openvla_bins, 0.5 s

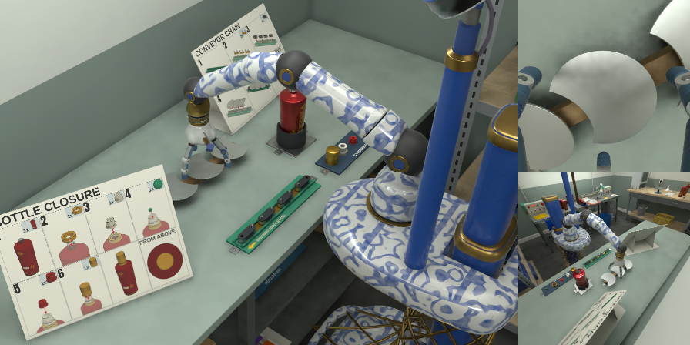R -169 -32 1919, 1 77 64, -99 -8 11, 142, tips 0 -79 147, 68 39 147, -69 40 147. Base. Camera 1253, 0 -77 -64

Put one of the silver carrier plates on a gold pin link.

128 135 134 128 128 128 249 128 130 128 126 127 128 130 127 128 128 128 128
